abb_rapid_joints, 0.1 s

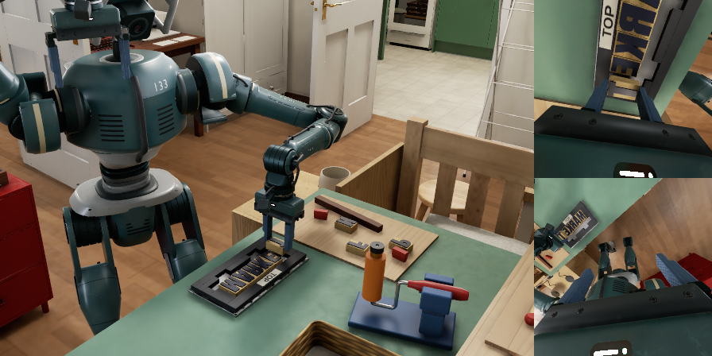R joints 158 29 -112 91 -32 105 -121, 318 -126 1328, 0 0 -100, 0 -100 0, 110. L joints 54 60 -63 122 72 -93 -8, 373 240 896, 2 -2 -100, -91 -41 -1, 49. Torso joints 407. Base. Camera 1369 -326 1627, -79 42 -44, 47 88 1
T_ROB_R: MoveAbsJ [158.3,29.1,-111.5,91.2,-32.0,105.4,-121.3], vmax, fine, tool0;
T_ROB_R: g_MoveTo 110.0;
T_ROB_L: MoveAbsJ [53.5,59.5,-63.5,122.4,71.8,-93.2,-8.0], vmax, fine, tool0;
T_ROB_L: g_MoveTo 48.7;
Set_torso [407.5];
Set_base [0.0,0.0,0.0];

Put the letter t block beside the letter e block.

T_ROB_L: MoveAbsJ [53.0,59.2,-63.9,121.8,71.0,-92.6,-8.3], vmax, fine, tool0;
T_ROB_L: g_MoveTo 38.7;
Set_base [-0.2,-0.1,0.0];
